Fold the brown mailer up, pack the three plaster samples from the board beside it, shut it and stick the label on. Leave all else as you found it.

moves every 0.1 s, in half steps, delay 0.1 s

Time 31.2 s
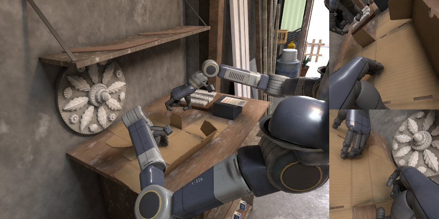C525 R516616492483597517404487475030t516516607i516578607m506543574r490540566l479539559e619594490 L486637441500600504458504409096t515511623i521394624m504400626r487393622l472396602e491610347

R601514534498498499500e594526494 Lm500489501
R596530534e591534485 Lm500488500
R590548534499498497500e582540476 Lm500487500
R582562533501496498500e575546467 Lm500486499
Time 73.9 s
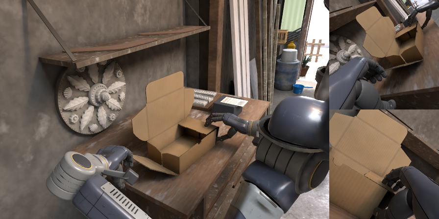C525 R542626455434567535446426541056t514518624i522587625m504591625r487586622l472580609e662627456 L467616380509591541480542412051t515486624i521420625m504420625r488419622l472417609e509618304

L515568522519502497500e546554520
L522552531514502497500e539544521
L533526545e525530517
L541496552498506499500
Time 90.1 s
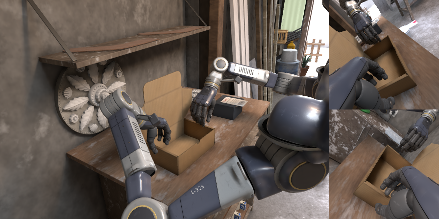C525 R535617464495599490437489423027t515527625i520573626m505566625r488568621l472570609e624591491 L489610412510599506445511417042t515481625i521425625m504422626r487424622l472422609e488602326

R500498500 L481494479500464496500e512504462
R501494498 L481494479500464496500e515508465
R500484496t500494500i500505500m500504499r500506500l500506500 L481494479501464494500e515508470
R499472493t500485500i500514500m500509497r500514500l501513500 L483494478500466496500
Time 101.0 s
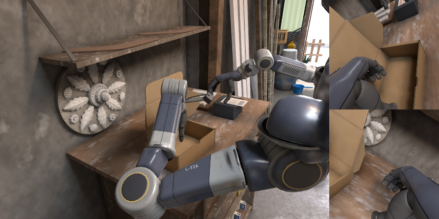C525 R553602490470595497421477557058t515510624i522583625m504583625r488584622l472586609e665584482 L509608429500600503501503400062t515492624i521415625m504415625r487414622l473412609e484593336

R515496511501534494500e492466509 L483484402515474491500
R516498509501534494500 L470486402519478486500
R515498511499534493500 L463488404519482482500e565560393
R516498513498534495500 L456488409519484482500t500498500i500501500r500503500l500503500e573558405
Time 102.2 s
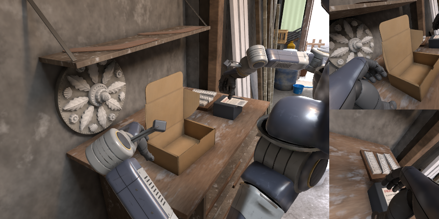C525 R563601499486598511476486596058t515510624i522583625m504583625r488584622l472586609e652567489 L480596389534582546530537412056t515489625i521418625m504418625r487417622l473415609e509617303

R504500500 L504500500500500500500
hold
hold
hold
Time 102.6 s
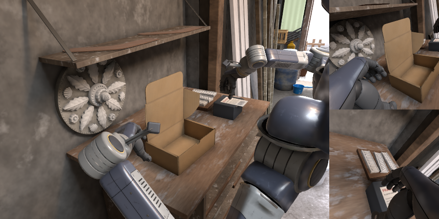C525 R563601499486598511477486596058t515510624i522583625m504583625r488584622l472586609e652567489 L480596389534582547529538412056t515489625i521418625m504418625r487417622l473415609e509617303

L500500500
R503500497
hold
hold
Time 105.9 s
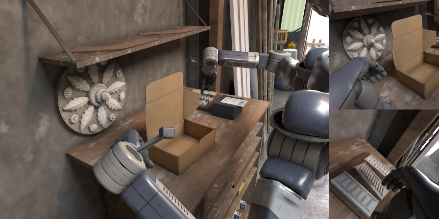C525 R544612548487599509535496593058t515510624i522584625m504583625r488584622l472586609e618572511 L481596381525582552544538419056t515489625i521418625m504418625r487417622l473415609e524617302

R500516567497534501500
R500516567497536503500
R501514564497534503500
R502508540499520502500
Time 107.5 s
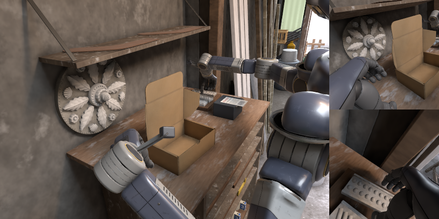C525 R551632583487599508551500586058t515510624i522584625m504583625r488584622l472586609e609580510 L481596381525582552544538419056t515489625i521418625m504418625r487417622l473415609e524618301

R503508499
hold
Rt500506500i499495501m500496501r500496500l500497500
Rt500513500i499487501m500489501r500488500l500489500
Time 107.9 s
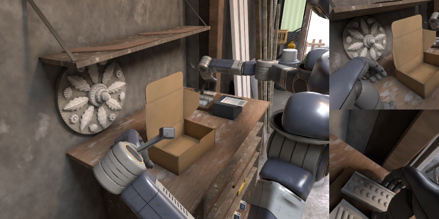C525 R551632583487599509551499586053t515513625i521581626m504582625r488581622l472583610e610580509 L481596381525582552544538419056t515489625i521418625m504418625r487417622l473415609e524618301

Ri500488500m500488500r500488500l500489500
R500504496t500501500i500501500m500501500r500497500l500497500
Rt500509499i500500499m500504500
Rt500516497i500497499m500502500r500501499
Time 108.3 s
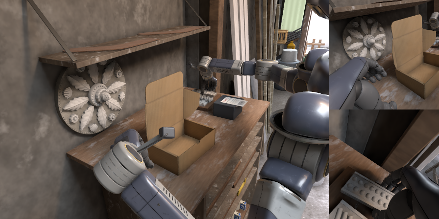C525 R551632583487599509551499586047t515516625i521578626m504578625r488577622l472577610e610580509 L481596381525582552544538419056t515489625i521418625m504418625r487417622l473415609e524618301

Rt500517497i500493499m500499500r500497499
Rt501518496i500489498m500495499r500497499l500499500
R503498499i500488498m500494499l500496500
R501468498t500517497
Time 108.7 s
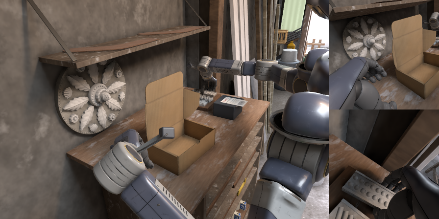C525 R551631583487599508551499586045t516518624i521578625m504578625r487577621l472576610e610580509 L481596381525582552544538419056t515489625i521418625m504418625r487417622l473415609e524618301

R502436494
R509424478499498502500m500496500l501500500e522460505
R516432457499492502500
R525454430500488500500
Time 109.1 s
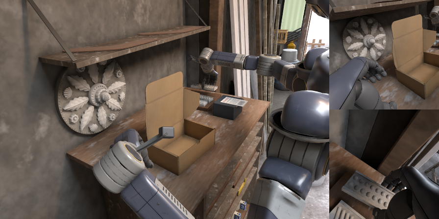C525 R553618578486599508548500588045t516517624i521577625m504578625r487577621l473576610e615573510 L481596381525582552544538419056t515489625i521418625m504418625r487417622l473415609e525617302

R532476409500484500500l500501500
R534484399498482499500
R534484399498482499500e570496493
R534484399500482500500e563494490
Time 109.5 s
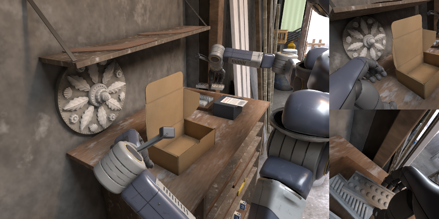C525 R559613557486599506537499593045t516517624i521577625m504578625r487577621l473577610e633573510 L481596381525582552544538419056t515489625i521418625m504418625r487417622l473415609e524617302

R535486398498482499500e562500487
R535486398497482501500e554500486
R532486399497482501500e548498485
R529486397498482499500
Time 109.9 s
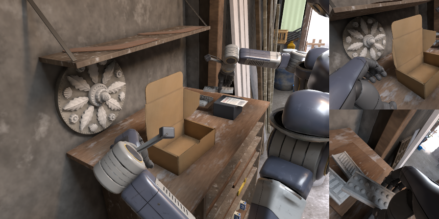C525 R567610532484599504522499598045t516517624i521577625m504578625r487577621l473577610e646573506 L481596381525582552544538419056t515489625i521418625m504418625r487417622l473415609e524617302

R522486396498480499500e527496492
R513490397498474499500t499518497i499490499e526470489
R503494395498468499500e514468493
R493496393498464499500e497488501
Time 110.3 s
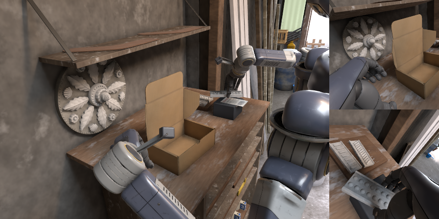C525 R569608512485599501505499600045t515517624i520578625m504578625r487577621l473577610e651569504 L481596381525582552544538419056t515489625i521418625m504418625r487417622l473415609e524617302

R485498393497464501500e487476505
R479500396497464501500e473464508
R475498396500462500500e452470515
R467500399500464500500e426482521
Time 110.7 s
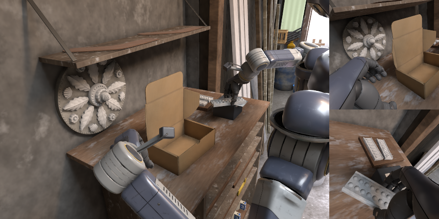C525 R564608486485599497473499596045t515517625i520577626m504578625r487577621l473577610e645563506 L481596381525582552544538419056t515489625i521418625m504418625r487417622l473415609e524617302

R458502404498468499500e404484522
R448502408498470499500e381496519
R439502413497470501500
R435502418497472501500e380490495
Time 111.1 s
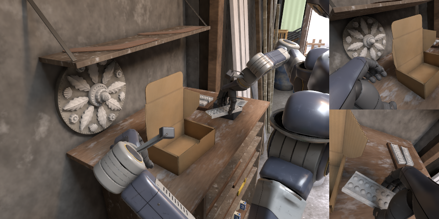C525 R553609468486599493454500589045t515517625i520577626m504578625r487577621l473577610e620561510 L481596381525582552544538419056t515489625i521418625m504418625r487417622l473415609e524617302

R432502421500474500500e385472484
R427502427500474500500e395480475
R419504435499474502500e408498472
R412504447499476502500e422506473
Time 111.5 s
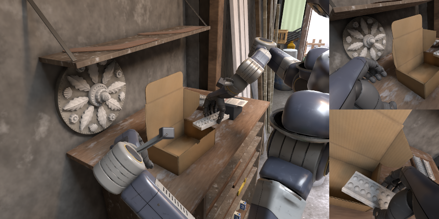C525 R533610451489599490436500576045t515518625i520577626m504578625r487577621l473577610e596557505 L481596381525582552544538419056t515489625i521418625m504418625r487417622l473415609e524617302

R407504458499478502500e432508471
R404504466499480502500e437524473
R410504471499482502500
R446502484500488500500
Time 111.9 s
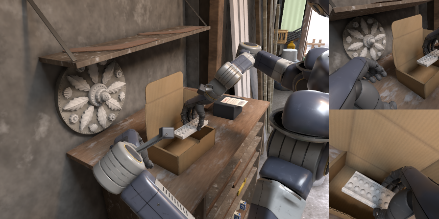C525 R513611443490599488425501566045t515518625i520578626m504578625r487577621l473577610e581561498 L481596381525582552545538419056t515489625i521418625m504418625r487417622l473415609e524617302

R484498497
hold
R506498502
hold
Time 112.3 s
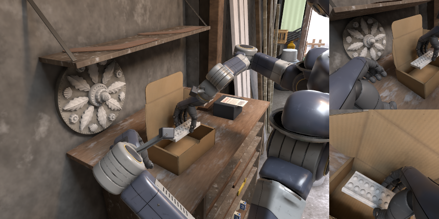C525 R512611443490599488425500566045t515518625i520577626m504578625r487577621l473577610e580561498 L481596381525582552544538419056t515489625i521418625m504418625r487417622l473415609e525617302

R502498501499500502500
R501522503t500527493i500485497m500493498r501497500
R498564506t501534490i500481496m501491498r501496500
R498588506t502534489e497542503
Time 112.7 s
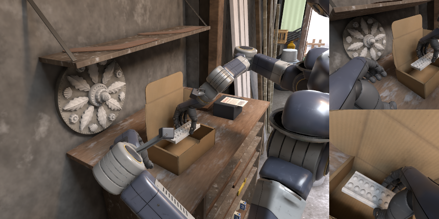C525 R512621444490599488425500566044t514518624i521577625m504578625r488578622l473577610e580565498 L481596381525582552544538419056t515489625i521418625m504418625r487417622l473415609e524617302

R498586504t502535489i500480496m500489498r500495499
R500570504m500489497
R503552503
R504532502t501518497i500490499m500495499r500498500
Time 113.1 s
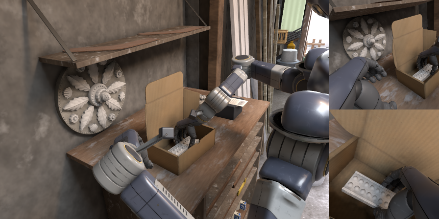C525 R511635444490599488424500566044t515518624i521577625m504578625r487578622l473577610e579574498 L481596381525582552544538419056t515489625i521418625m504418625r487417622l473415609e524617301

R502512501t500501500i500501500m500500501r501500500
Rt500499500i500502500m500502501r500502500l500502500
Rt500498500i500503500m500504501r500503500l500503500
Rt500498499i500504500m500505500r500505500l500505500
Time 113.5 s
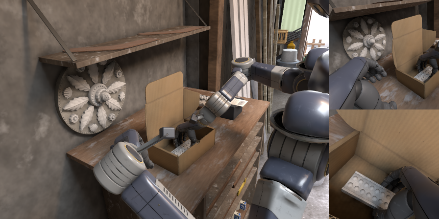C525 R511636444489599488425499566048t515515625i521579626m504578625r488579622l473579610e579575498 L481596381525582552544538419056t515489625i521418625m504418625r487417622l473415609e524617302

Rt500493499i500506500m500509500r500506500l500506500
Ri500503500m500510501r500503500
Rt500496500m500510501l500503500
Rt500500501m500509501
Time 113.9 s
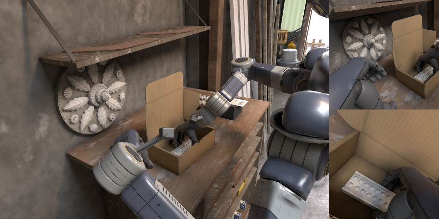C525 R511636444489599488425500566060t515509624i521584626m504584624r488584622l472585610e579575498 L481596381525582552544538419056t515489625i521418625m504418625r487417622l473415609e524617302

Rm500509501
R504478502t500501500e500482500
R505434498e502458501 Le500498500
R510402498m500497501e507448503
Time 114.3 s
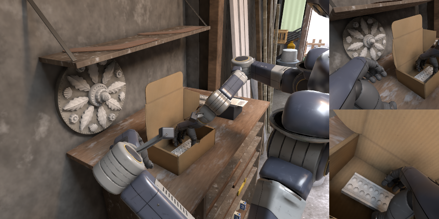C525 R511629444489599488425500566062t515510624i521584626m504591625r488584622l473586610e579571498 L481596381525582552545538419056t515489625i521418625m504418625r487417622l473415609e524617302

R514394497m500493500e510446502
R535412504501506498500m500493500e514452502
R567446516504516495500e521466507
R590474528505524493500e532476516
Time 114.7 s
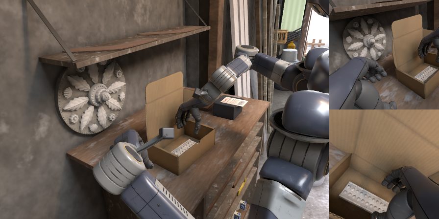C525 R522611446491599491430500572059t515510624i521584626m504584626r488584622l473586610e583560499 L481596381525582552545538419056t515489625i521418625m504418625r487417622l473415609e524617301

R597488537505526493500e540482519
R595494547504526495500e556474522
R590498558503528497500e571476526
R583498570502530496500e583496529
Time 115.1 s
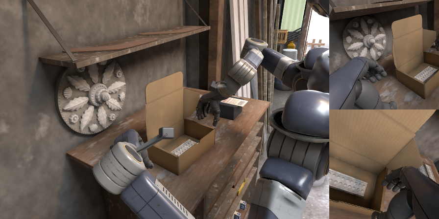C525 R540609455492600495444499583059t515510624i521584626m504584626r488584622l473586610e595555504 L481596381525582552544538419056t515489625i521418625m504418625r487417622l473415609e524617301

R574496577499530497500e591526530
R567496583500530500500e599538527
R563498588500532500500
R552496587501532498500
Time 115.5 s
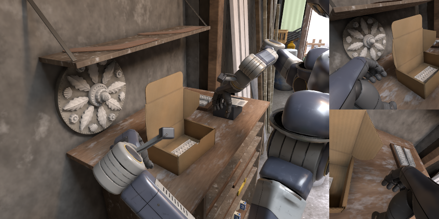C525 R556608476491600497468500595059t515510624i521584626m504584626r488584622l473586610e618561510 L481596381525582552544538419056t515489625i521418625m504418625r487417622l473415609e524617301

R538496584501532498500e584494497
R526498581500534500500e565484491
R516500579502536501500
R509500580502536501500
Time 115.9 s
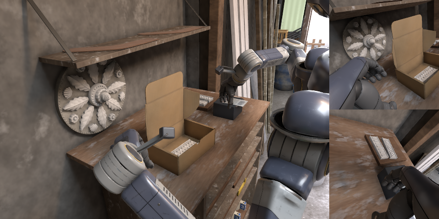C525 R561608492491600499491500600059t515510624i521584626m504584626r488584622l473586610e633560509 L481596381525582552544538419056t515489625i521418625m504418625r487417622l473415609e524617301

R505500580500536500500
R501500579500536500500e499494497
R495502578503536499500e491484501
R489504582503534499500e482484501
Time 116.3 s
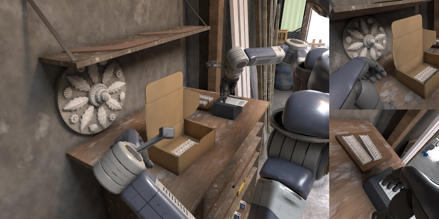C525 R561609512492600502522500598059t515510624i521584626m504584626r488584622l473586610e634560508 L481596381525582552544538419056t515489625i521418625m504418625r487417622l473415609e524617301

R481506590502528501500e475496502
R474510596502524501500e472506505
R467514597500522500500e458508506
R464516595500522500500e448502504
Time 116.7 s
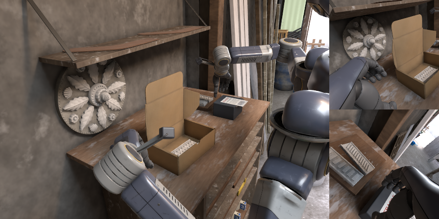C525 R556611531492600503538500592059t515510624i521584626m504584626r488584622l473586610e628560509 L481596381525582552544538419056t515489625i521418625m504418625r487417622l473415609e524617301

R462514595502522501500e440502503
R460512594502522501500e430508501
R460514594502522501500e423518498
R462516590502520501500e421522492
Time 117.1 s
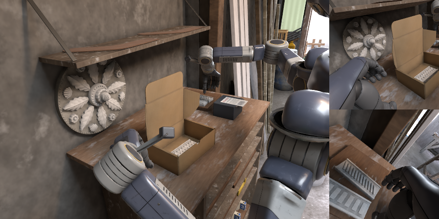C525 R546615556493600504555500583059t515510624i521584626m504584626r488584622l473586610e613562509 L481596381525582552544538419056t515489625i521418625m504418625r487417622l473415609e524617301

R465514583502518501500e414524487
R470512570502516501500e416524482
R484506539502510501500e450520485
Re483512495
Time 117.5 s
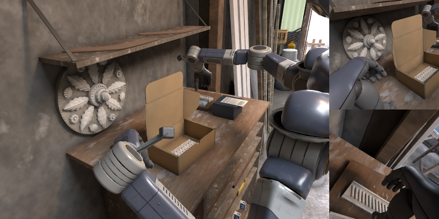C525 R541617568494600505564500577059t515510624i521584626m504584626r488584622l473586610e597566507 L481596381525582552545538419056t515489625i521418625m504418625r487417622l473415609e525617301

hold
hold
hold
hold
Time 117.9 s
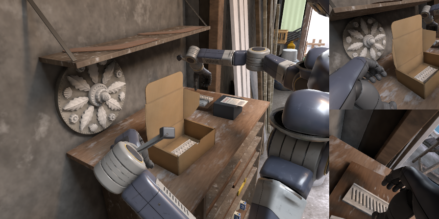C525 R542617568494600506563500577059t515510624i521584626m504584626r488584622l473586610e598566507 L481596381525582552544538419056t515489625i521418625m504418625r487417622l473415609e525617301

R499500497
hold
hold
R501504498
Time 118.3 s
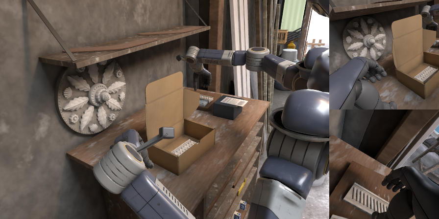C525 R541617568494600506563500577059t515510624i521584626m504584626r488584622l473586610e597567507 L481596381525582552544538419056t515489625i521418625m504418625r487417622l473415609e525617301

R501534498
R501564498
R503568499
R503554499e496520498
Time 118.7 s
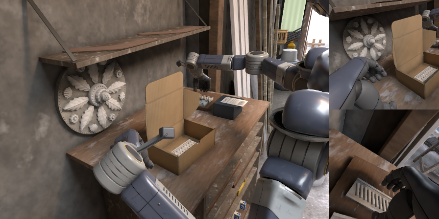C525 R541630568494600505563500577059t515510624i521584626m504584626r488584622l473586610e597573507 L481596381525582552544538419056t515489625i521418625m504418625r487417622l473415609e525617301

R503528499e497508497
R501504498
hold
Rt500504500i500496500m500496500r500496500l500497500
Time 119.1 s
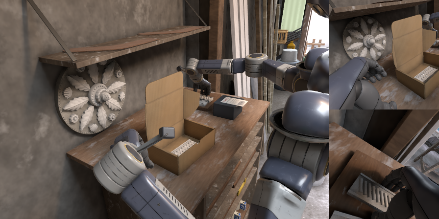C525 R541632568494600506563499577059t515510624i521584626m504584625r488584622l473586610e597573507 L481596381525582552544538419056t515489625i521418625m504418625r487417622l473415609e524617301

Rt500512500i500489500m500488500r500488500l500490500
Rt500512500i500488500m500488500r500488500l500490499
Rt500501500i500495500m500489500r500495500l500492499
Rt500504499i500498499m500502500r500499500l500498500
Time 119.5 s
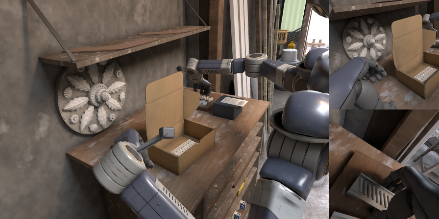C525 R541632568494600506563499577047t515513625i521576626m504575626r488575622l473574609e597573507 L481596381525582552544538419056t515489625i521418625m504418625r487417622l473415609e524617301

Rt500513499i500496499m500502500r500499499
Rt501520497i500493499m500501500
Ri500492499m500499500
Rt501519496i500489498m500495499l500498500
hold
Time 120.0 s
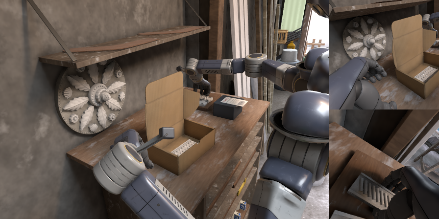C525 R541632568494600506563499577045t515517624i521577625m504577625r487576621l473573609e596573507 L481596381525582552544538419056t515489625i521418625m504418625r487417622l473415609e524617301

R503496499t500518497
R503468499
R503436497
R510424481499496502500
R520432458499492502500
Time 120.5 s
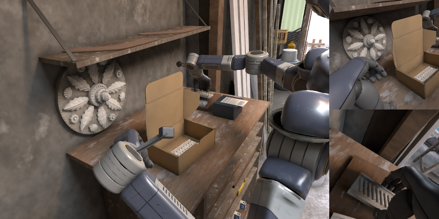C525 R542619565493600505562500579045t515517624i521576625m504577625r487576621l473573609e599568508 L481596381525582552544538419056t515489625i521418625m504418625r487417622l473415609e524617301

R530452435500486500500e566468513
R537472414500480500500e580476512
R541482404500478500500e579482508
R541484404500478500500e566482502
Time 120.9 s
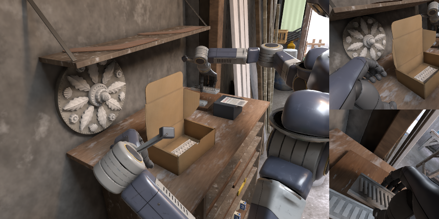C525 R548614549492600505551499586045t515517624i521576625m504577625r487576621l473573609e616563510 L481596381525582552544538419056t515489625i521418625m504418625r487417622l473415609e525617301

R539484404498478499500
R539484404498478499500
R539484404498478499500
R537484403498476499500e542488494
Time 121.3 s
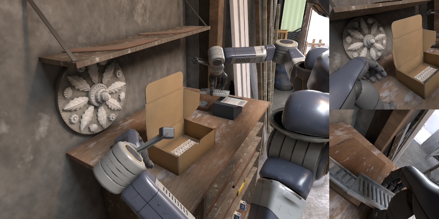C525 R557610527492600504536499593045t515517624i521576625m504577625r487576621l473573609e629560509 L481596381525582552544538419056t515489625i521418625m504418625r487417622l473415609e524617301

R530488404498474499500e529484493
R522490407498472499500e517496496
R512494411498470499500e506514502
R505496417497466501500
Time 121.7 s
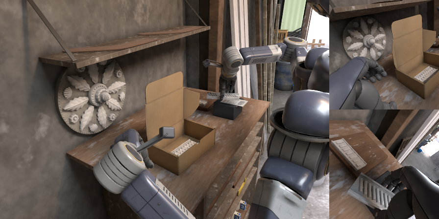C525 R561608507492600502515499599045t515517624i521576625m504577625r487576621l473573609e634560508 L481596381525582552544538419056t515489625i521418625m504418625r487417622l473415609e524617301

R501498420498464499500
R500498419498464499500
R495498420498464499500e477498503
R488500421500464500500e463502506
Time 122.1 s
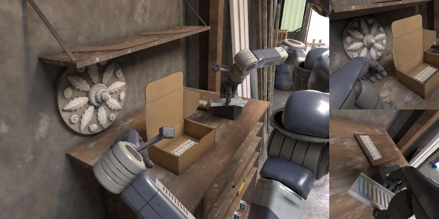C525 R560608487492600499484499599045t515517624i521576625m504577625r487576621l473573609e631560509 L481596381525582552544538419056t515489625i521418625m504418625r487417622l473415609e524617301

R476500418500466500500e438508508
R467502414498466499500
R456502414498468499500e403490493
R445502416499470502500e400476486
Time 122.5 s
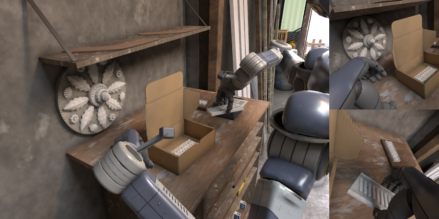C525 R551609468492600497460500592045t515517624i521576625m504577625r487576621l473573609e613560509 L481596381525582552544538419056t515489625i521418625m504418625r487417622l473415609e524617301

R439502418499472502500e402468476
R435502422500472500500e407474469
R428502428500472500500t499519496e414488468
R421504436497472501500e426500469
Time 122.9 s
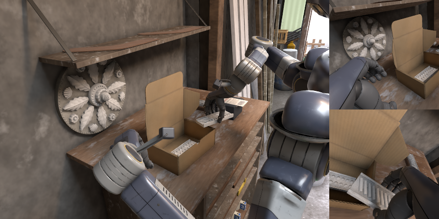C525 R535610451493600495441500581045t514517624i521576625m504577625r487577621l473573609e592555503 L481596381525582552544538419056t515489625i521418625m504418625r487417622l473415609e524617301

R415504449497474501500e436506466
R411504460500476500500e443510469
R406504464499478502500e448512469
R411504469499480502500e455514472
